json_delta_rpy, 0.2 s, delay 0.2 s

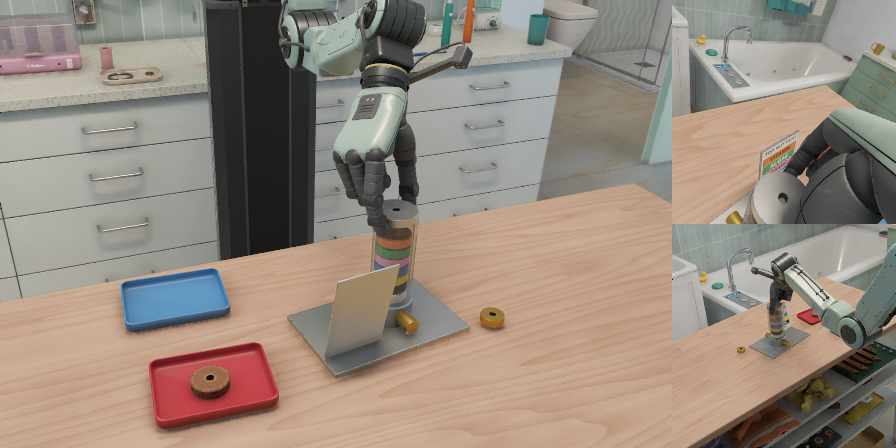R 754 13 1020, 23 20 -95, 64 -77 0, 34, tips 19 20 148, 20 92 150, 8 54 76, -14 52 67. Camera 1489 -292 1438, -84 26 -48, 28 96 3

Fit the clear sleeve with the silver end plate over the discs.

{"arm": {"position": {"x": 0.1, "y": 0.0, "z": -6.1}, "grip": 0.16}}
